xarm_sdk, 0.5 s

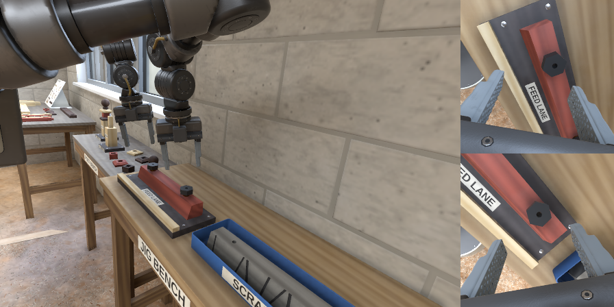R 456 -185 160, 16 3 -99, 88 -45 13, 72. L 431 60 160, 15 -9 -98, 84 -51 17, 72. Camera 130 -748 392, 63 72 -29, 77 -63 9
right.set_servo_cartesian([456.2, -184.9, 160.5, 172.5, -5.9, 63.8])
right.set_gripper_position(553)
left.set_servo_cartesian([431.2, 59.7, 160.3, 170.0, -0.2, 59.1])
left.set_gripper_position(554)

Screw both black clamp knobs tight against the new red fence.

right.set_servo_cartesian([442.8, -187.9, 194.3, 167.2, -9.8, 64.5])
left.set_servo_cartesian([407.7, 72.5, 193.5, 164.0, -0.4, 59.1])
